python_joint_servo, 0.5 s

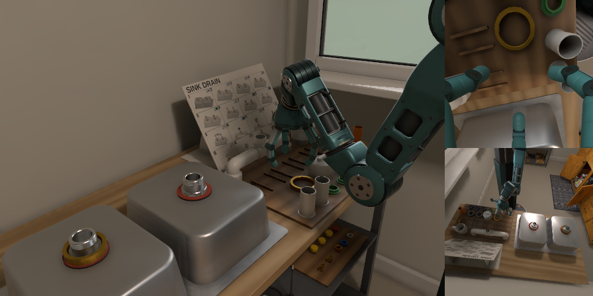R joints 49 13 127 -24 -105 -155, 286 -300 130, 0 0 -100, -5 100 0, 84, tips 0 -50 152, 44 25 153, -44 25 153. Torso joints 612. Base. Camera 431 532 553, 3 -90 -43, -100 -2 -4
arm.servo_j([0.852, 0.228, 2.217, -0.419, -1.840, -2.714])
arm.gripper.move(0.084)
arm.move_thumb(0.000, -0.050, 0.152)
arm.move_index(0.044, 0.025, 0.153)
arm.move_middle(-0.044, 0.025, 0.153)
torso.move(0.612)
base.move(0.000, 0.000, 0.000)

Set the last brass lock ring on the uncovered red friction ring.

arm.servo_j([1.044, 0.130, 2.052, -0.360, -1.570, -2.674])
arm.gripper.move(0.083)
arm.move_index(0.043, 0.025, 0.153)
arm.move_middle(-0.043, 0.025, 0.153)
